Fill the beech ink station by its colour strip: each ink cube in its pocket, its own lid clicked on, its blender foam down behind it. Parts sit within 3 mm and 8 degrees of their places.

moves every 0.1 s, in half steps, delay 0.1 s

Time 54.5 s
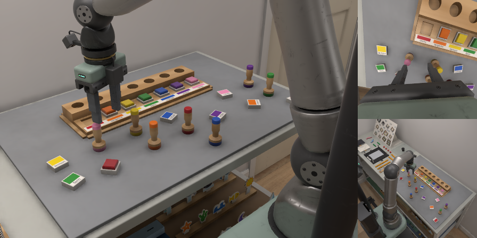C531 R458607430500600501550500586054e538514402

R515518407498470499500
R512534432500470500500
R506542460500472500500
R502538484498478499500
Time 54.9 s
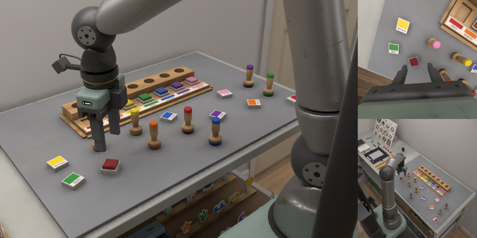C531 R461611410500600500529500596054e542512396

R501528496498484499500
R500516500
R500508500
hold
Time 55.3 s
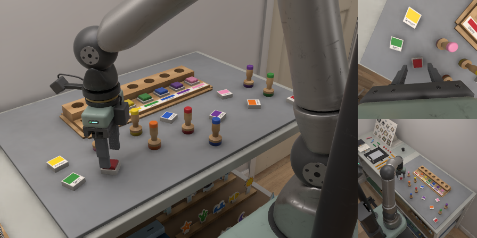C531 R462617408500600500517500599054e539513397

hold
hold
R499514502
R497526501500498500500
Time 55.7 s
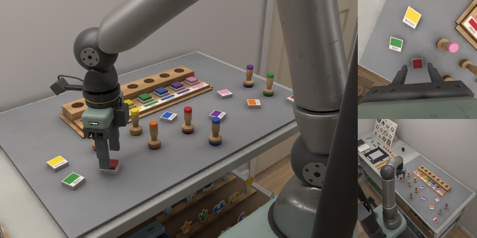C531 R462618408500600500517500599054e539513397

R497526501
R500518500
R500512500
hold
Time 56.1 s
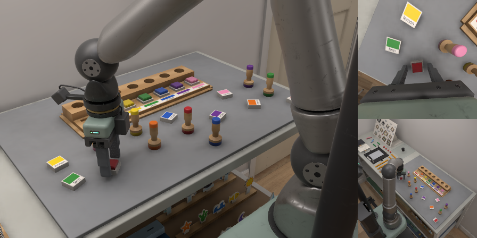C531 R462623408500600500516500599054e536514399

hold
R500500500500500500468
hold
hold
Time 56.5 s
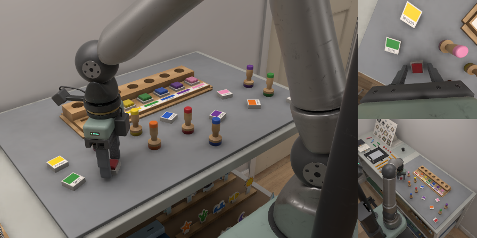C531 R462623408500600500516500599039e536514399

hold
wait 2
R500486500500508500500
R499470502500516500500
R497450508500520500500
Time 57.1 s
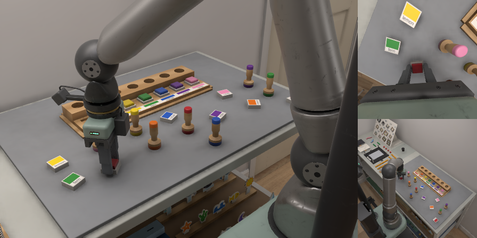C531 R462622408500600500519500598032e536514399

R491436518500524500500
R483430541500526500500
R472434564500526500500
R465454583500526500500
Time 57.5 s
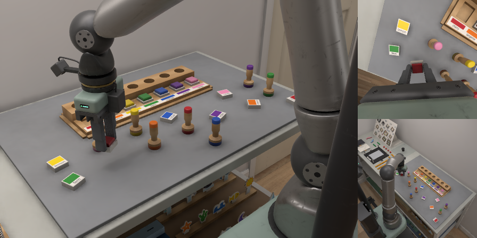C531 R460609413500600500535500594032e540513397

R461474594500526500500
R457492599500526500500
R457504599500526500500
R458520595502526501500
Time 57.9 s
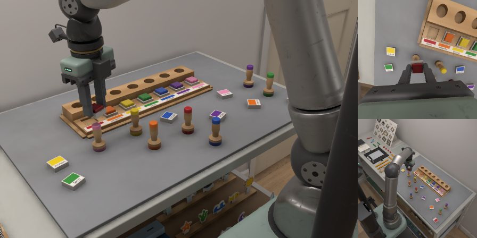C531 R451602432500600499553501585032e533516405

R462534591502526501500
R474548565502526501500
R484556539502526501500
R492548516502522501500
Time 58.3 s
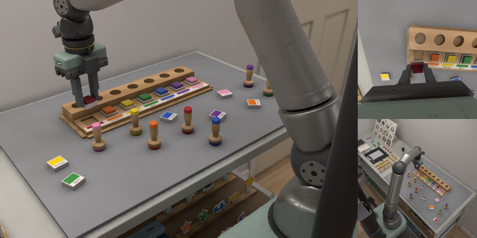C531 R443609451500600499569500572032e521523415

R496538505500518500500
R501524498
R500514500
hold
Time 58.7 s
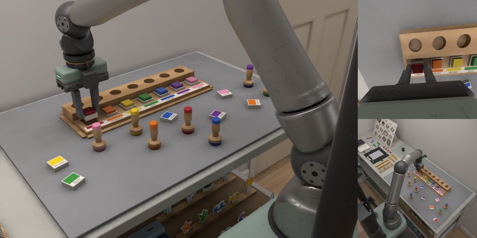C531 R442618453500600500578500562032e518526417

hold
hold
R500504500
R500510500
R500512500
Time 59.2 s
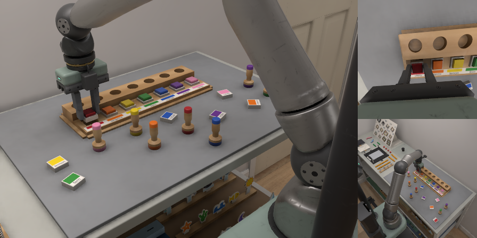C531 R442619453500600500578500563032e518526417

R500512500
R501510498
R501508498
hold
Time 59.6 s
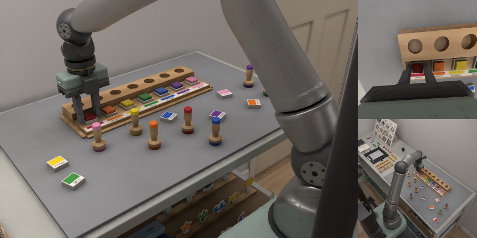C531 R442621453500600500578500563032e517526417

hold
R500500500500500500511
hold
hold
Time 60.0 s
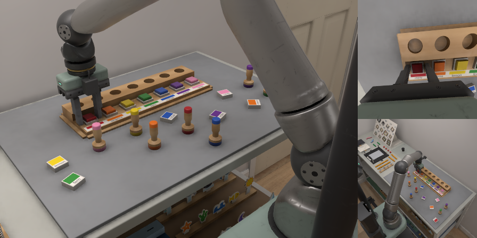C531 R442621453500600500578500563043e517526417

hold
R499498502
R499486502
R504472501500502500500
R516454502500510500500
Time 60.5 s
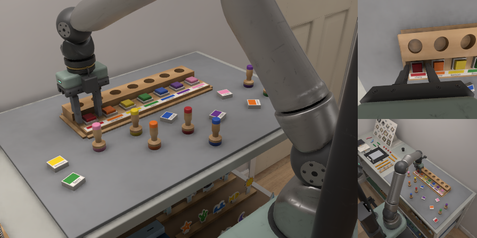C531 R442619453500600500578500562043e517526417

R532444505500520500511
R562448512500528500500
R588460516500532500500
R604472519500534500500
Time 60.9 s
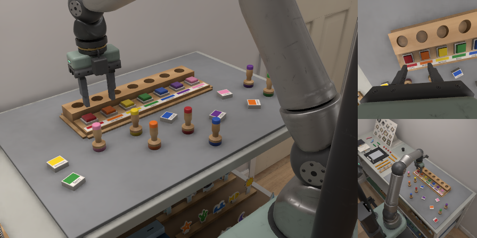C531 R452609455500600500587500549054e525521413

R606484520500536500500
R605492522498536499500
R608496521498534499500
R608500521501534498500
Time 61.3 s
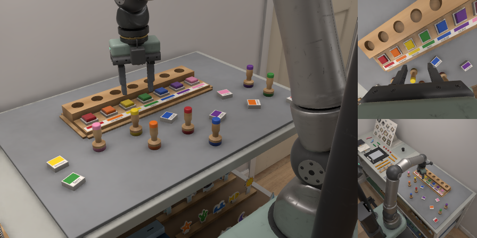C531 R476605460499600500597501523054e540514407

R608500521501534498500
R606500520500534500500
R608500521500534500500
R606498520499534497500
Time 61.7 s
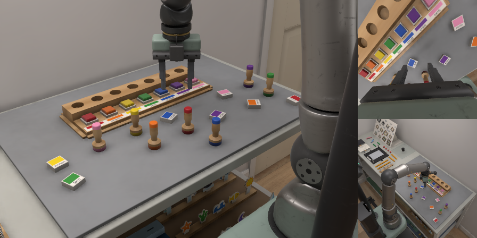C531 R500605464499600500600501497054e551511400

R605498522499534497500
R608500521500534500500
R608502521500534500500
R608500521501534498500
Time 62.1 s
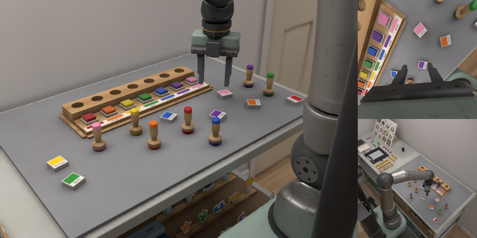C531 R523605468499600500596501471054e559510395

R607500522501534498500
R608500521500534500500
R608500521498536499500
R606498520501536498500
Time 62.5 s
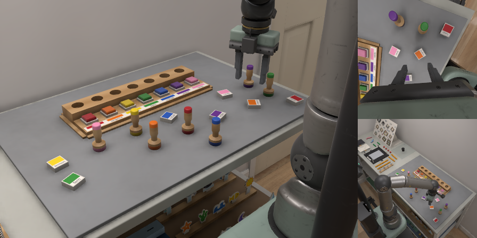C531 R547605473499600500585501447054e563509392

R605502522501534498500
R606508520501534498500
R599518520501534498500
R570536513500530500500
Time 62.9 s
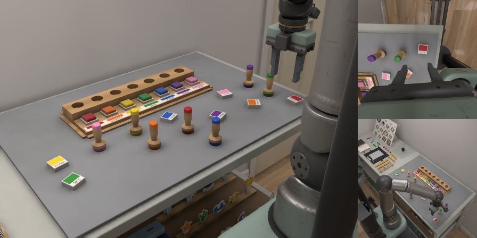C531 R570606477500600500568500426054e564510395

R536552507500522500500
R512550502501512498500
R502538501
R500524500
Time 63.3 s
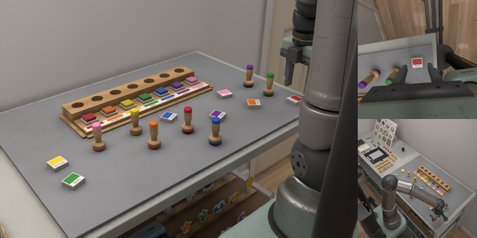C531 R578616479500600500557500418054e562511402

R500512500500500500500
R500506500
hold
hold
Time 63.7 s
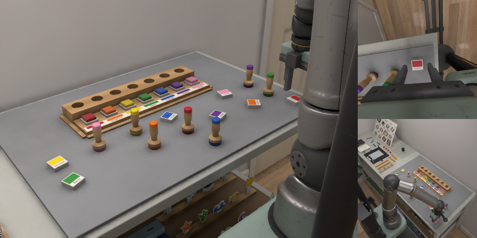C531 R578619479500600500557500418054e562511405

hold
R498512499
R496524499
R496524499500502500500
R500518500
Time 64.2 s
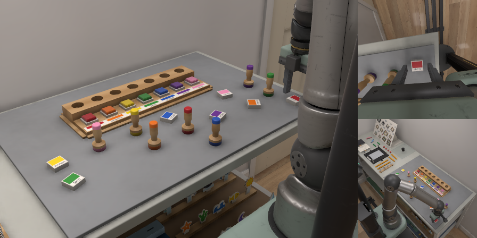C531 R577622479500600500557500418054e561511406

R500512500
R500506500
R500502500
hold
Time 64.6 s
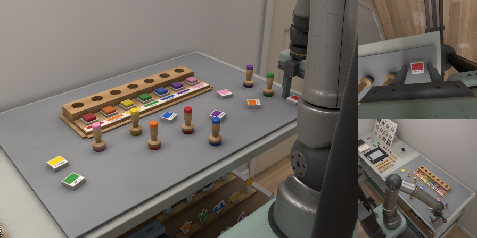C531 R577625479500600500556500417054e561512408

hold
R500500500500500500468
hold
hold
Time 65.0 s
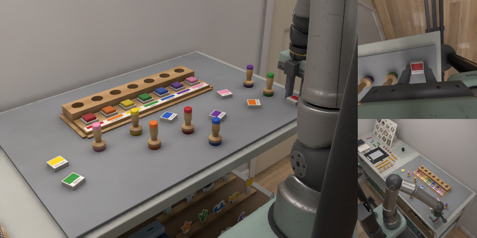C531 R577625479500600500556500417032e561512408

hold
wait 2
R498486499500490500500
R496470499500482500500
R482458496500476500500
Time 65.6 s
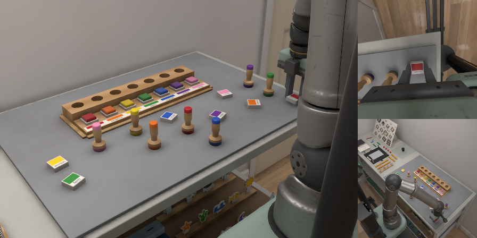C531 R577623479500600500560500420032e561511407

R462452494500472500500
R436454489498470499500
R414464483498470499500
R403476481500470500500
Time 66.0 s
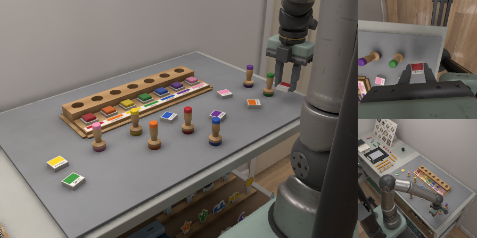C531 R566613477500600500576500435032e563510399

R399486480499470502500
R401494480499470502500
R398496481500470500500
R398498481500472500500
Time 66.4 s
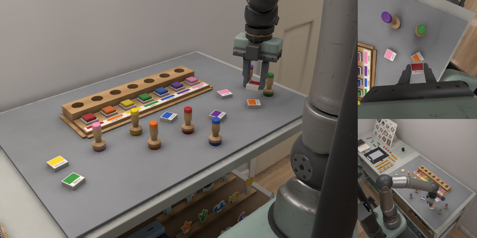C531 R544610472500600500589500454032e562510394

R398500481499472502500
R401500480499470502500
R399500480499470502500
R399500480499470502500
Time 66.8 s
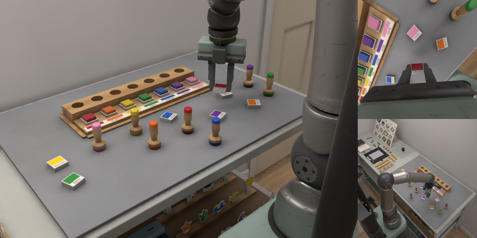C531 R522610468500600500597500475032e559510396

R399502480500470500500
R398502481500470500500
R398500481499470502500
R401500480499470502500
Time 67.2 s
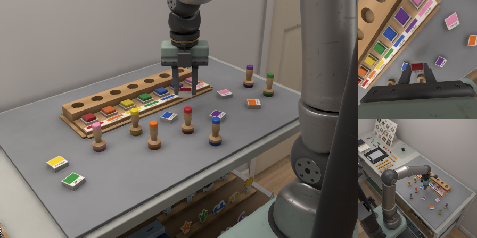C531 R499610464501600500600499498032e552511401

R401500480502470501500
R398500481502470501500
R398500481499472502500
R400502482499472502500
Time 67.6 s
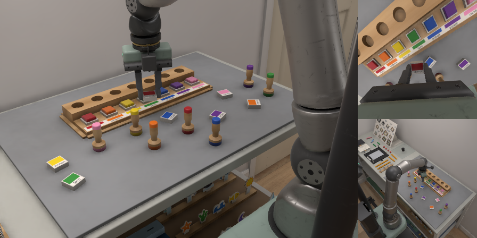C531 R477610460500600500598500520032e542514406

R399502480500470500500
R399502480500470500500
R400504482499470502500
R416508484499470502500
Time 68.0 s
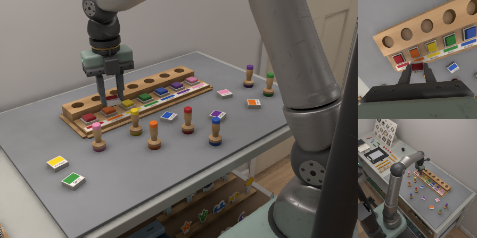C531 R455610455501600500591500542032e529519412

R435512486502472501500
R462520492502474501500
R484524496499480502500
R497520501499490502500
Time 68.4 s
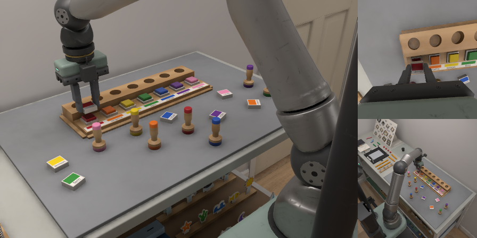C531 R442614453500600500580500560032e519525416

R500512500500496500500
R500506500
R500502500
hold
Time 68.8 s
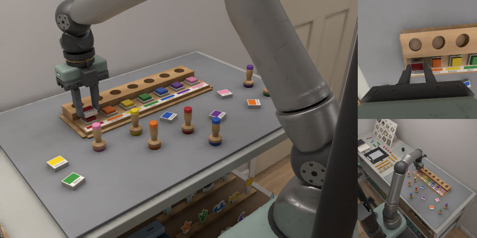C531 R442616453500600500578500562032e519525417

hold
R500506500
R500512500
R500514500
R500514500
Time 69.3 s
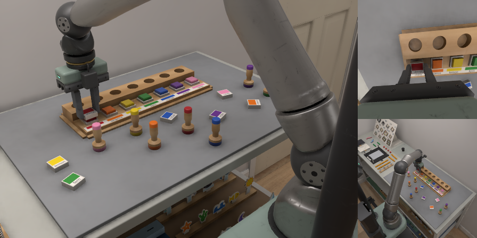C531 R442618453500600500578500562032e518526417

R500516500
R500518500
R500520500
R500524500
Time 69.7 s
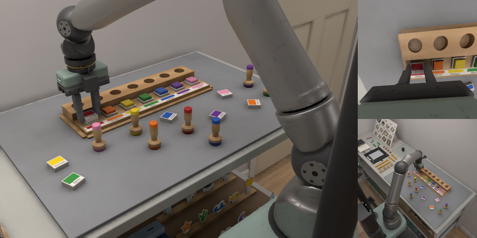C531 R442620453500600500578500562032e518526417

hold
hold
R502512501
R502502501
R502500501
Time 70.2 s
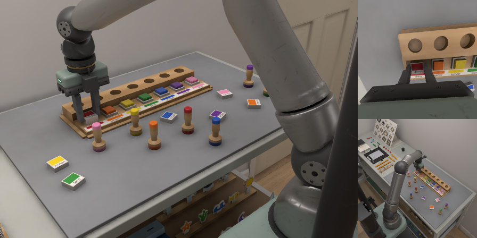C531 R442620453500600500578500562032e518526417

hold
R500500500
hold
R500500500500500500511
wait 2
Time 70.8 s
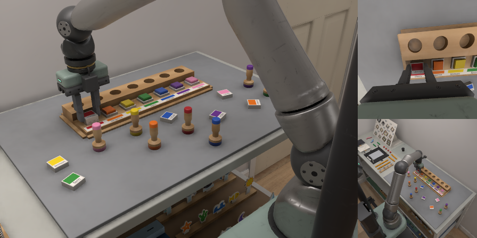C531 R442620453500600500578500562043e518526417

hold
R500496500
R500486500500494500500
R504474501500488500500
R526468505500484500500
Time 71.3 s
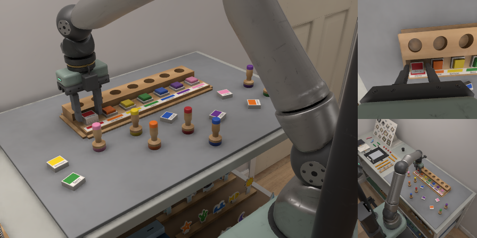C531 R442618453500600500577500564043e518526417

R553466511500482500511
R579474517500480500500
R595484520500480500500
R603490521500480500500
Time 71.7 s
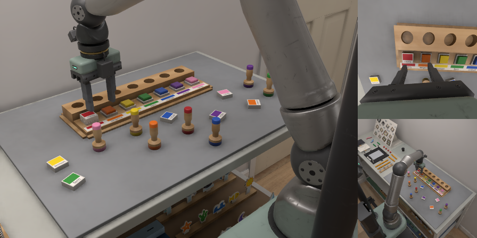C531 R453612455500600500568500574054e527520415

R605494522500480500500
R603498521501482498500
R605500522501482498500
R606500520498480499500
